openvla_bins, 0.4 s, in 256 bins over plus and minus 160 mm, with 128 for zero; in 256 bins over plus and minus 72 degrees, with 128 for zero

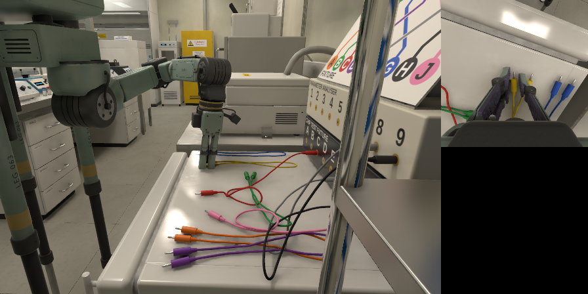R -41 40 755, -10 95 31, -26 -32 91, 16. Base. Camera 309, 0 -94 -33

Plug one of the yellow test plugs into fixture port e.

142 127 131 128 128 128 35 128 128 128
